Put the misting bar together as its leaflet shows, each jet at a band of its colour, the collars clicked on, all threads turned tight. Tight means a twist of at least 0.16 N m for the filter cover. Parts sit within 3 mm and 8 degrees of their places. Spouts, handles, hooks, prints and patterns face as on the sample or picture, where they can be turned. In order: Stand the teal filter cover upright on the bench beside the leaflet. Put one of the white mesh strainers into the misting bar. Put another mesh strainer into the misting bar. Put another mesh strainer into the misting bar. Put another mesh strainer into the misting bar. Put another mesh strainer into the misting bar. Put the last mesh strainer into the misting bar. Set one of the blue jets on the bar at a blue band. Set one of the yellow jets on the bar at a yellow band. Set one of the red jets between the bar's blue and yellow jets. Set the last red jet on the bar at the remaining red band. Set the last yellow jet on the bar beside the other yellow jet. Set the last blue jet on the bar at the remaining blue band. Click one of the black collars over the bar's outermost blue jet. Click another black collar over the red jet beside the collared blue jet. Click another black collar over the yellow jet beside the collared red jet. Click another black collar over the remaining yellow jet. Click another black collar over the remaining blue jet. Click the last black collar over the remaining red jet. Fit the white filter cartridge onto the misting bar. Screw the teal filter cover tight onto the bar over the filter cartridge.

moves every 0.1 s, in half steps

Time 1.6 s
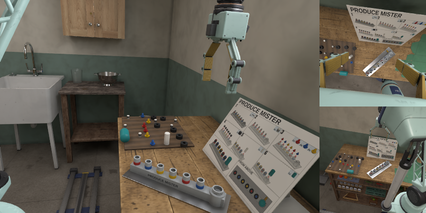C519 R552542428500600500521500402176e474406356

hold
B500499504
B500497513
B500494527
B500491540
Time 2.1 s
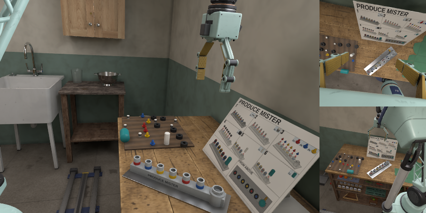C519 R545542434500600500526500403176e472406357

B500488552
B499486562
B498484570
B497483574
B496483577
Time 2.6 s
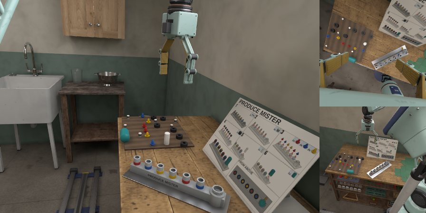C519 R511542454500600499548499413176e459406363

B495483577
B495484575
B494486569
B494488562
B495490553
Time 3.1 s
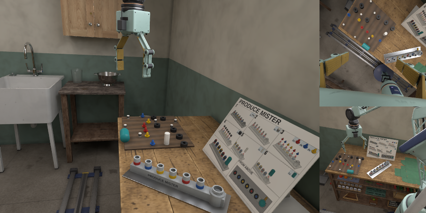C519 R468542466501600499569499428176e441406364

B495492541
B496495528
B498497515
hold
hold
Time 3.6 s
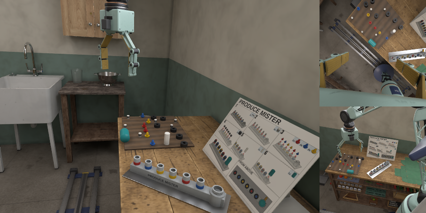C519 R456542467501600500574499433176e435406363

hold
hold
hold
R502512501500500500460
R504524502500498500460
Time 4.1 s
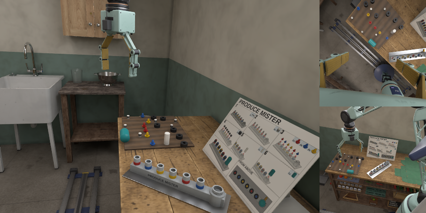C519 R456544467500600500574500433176e435406363

R505540504505488498460
R504552506508478497500
R505566507512472497460
R507576508515468496460
R508578506515464496460
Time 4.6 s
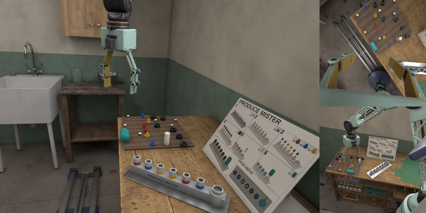C519 R458560469501600508588503452127e437408367

R506576505516464494460
R508578506516464494460
R508578506515466496460
R509578509515466496471
R507576508515466496500
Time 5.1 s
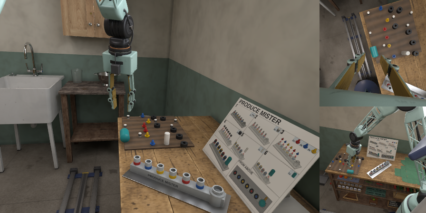C519 R460581471499598521599504484063e441413373

R505572507513466495500
R505568507512468497500
R506560505512474499500
R507550504510478498500
R505544504508480497500
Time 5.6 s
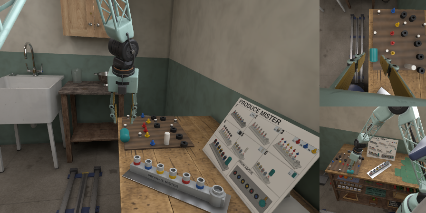C519 R461597472495596529600502509063e447419382

R504542506508480497500
R506540505508482497500
R506536505507486499500
R505526504504492500500
R503516504
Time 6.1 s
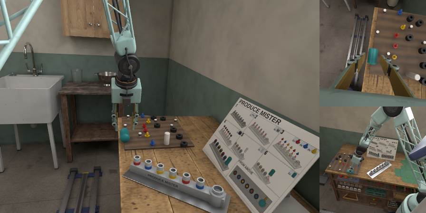C519 R463607474493594533598500521063e451425388

hold
hold
hold
hold
R499514502
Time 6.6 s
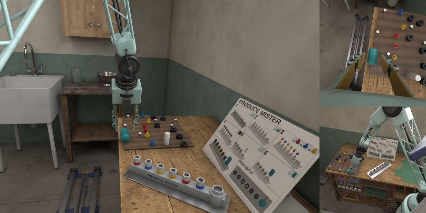C519 R463607474493594534598500522063e451426389

R497528505
R498540508
R498542508
R499534506
R500520504
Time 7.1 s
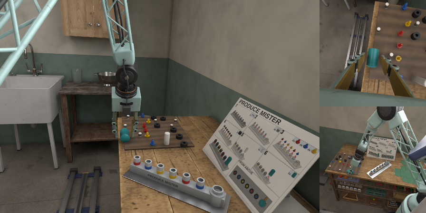C519 R462617476493594533598500522063e453432396

R500506500
hold
R500500500
R500500500500500500475
hold
R500500500
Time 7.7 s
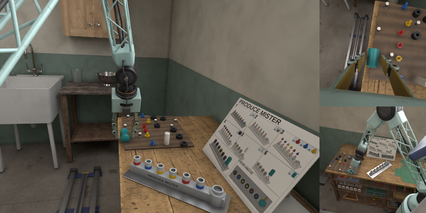C519 R462617476493594533598500521063e453432396

hold
hold
hold
hold
hold
R500488500500500500490
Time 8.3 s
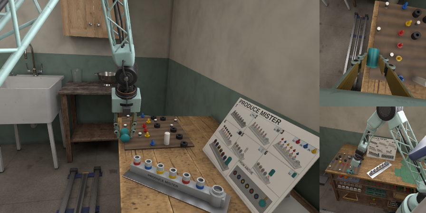C519 R462617476493594533598500521045e453432396

R503476499
R505474494498498499500
R511480492495496496500
R512484493492496494500
R513482491493496492500
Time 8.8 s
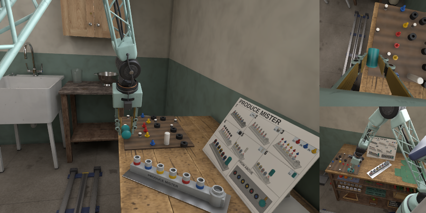C519 R464611474494595531597498524045e452429392

R518486491491494491500
R522488486489494490500
R526492484487494489500
R524492483489494490500
R526490484488492488500
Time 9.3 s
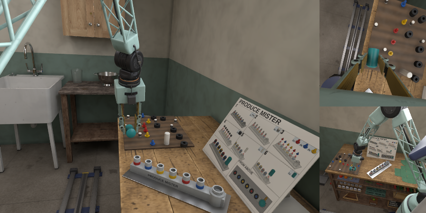C519 R470608471500597522595493530045e451427390

R536490477483490485500
R547490472478488481500
R556492467476486477500
R560494463475484474500
R561496461473484473500
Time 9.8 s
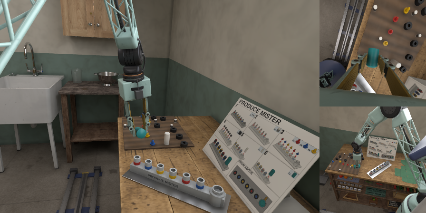C519 R482606464514599506589485543045e451427391

R563498462473484473500
R563500462471484473500
R563500462471482473500
R561502461471482473500
R561504461471484473500
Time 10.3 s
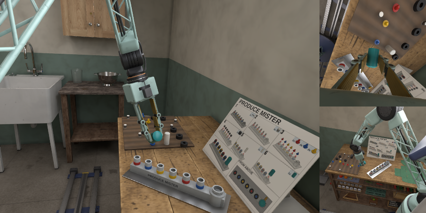C519 R499605454535593487577479561045e451432397

R561506461473484473500
R560506460473482473500
R560508460473482473500
R559508462471482473500
R560510460471482473500
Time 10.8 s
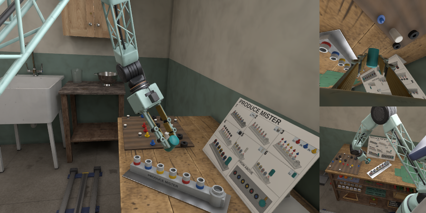C519 R516607444556579475562480576045e452440405

R560512460471482473500
R558512459473482473500
R559512462473482473500
R560514460473484473500
R558518459470484474500
